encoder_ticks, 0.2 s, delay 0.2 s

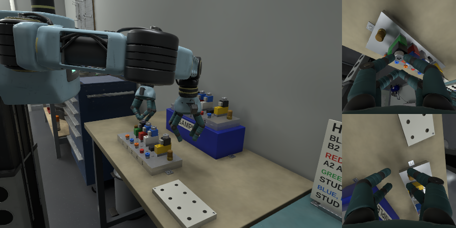R joints 87 33 -97 98 -94 82 68, 467 -99 990, 0 0 -100, -100 4 0, 32, tips 19 -24 131, 19 24 131, -19 24 131, -19 -23 131. L joints 96 63 -115 122 -77 63 20, 345 166 969, -20 -31 -93, 85 -53 0, 15, tips 19 16 130, 19 -15 131, -19 -7 127, -19 6 127. Torso joints 782. Base. Camera 264 -788 1288, 20 93 -30, 98 -21 2
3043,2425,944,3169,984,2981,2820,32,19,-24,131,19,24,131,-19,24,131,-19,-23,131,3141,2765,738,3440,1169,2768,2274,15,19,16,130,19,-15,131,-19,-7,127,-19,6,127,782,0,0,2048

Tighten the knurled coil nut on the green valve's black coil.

3043,2427,943,3173,984,2980,2823,32,19,-24,131,19,24,131,-19,24,131,-19,-24,130,3138,2586,751,3344,1187,2982,1656,0,19,6,127,19,-1,125,-19,-2,125,-19,2,125,783,0,0,2048
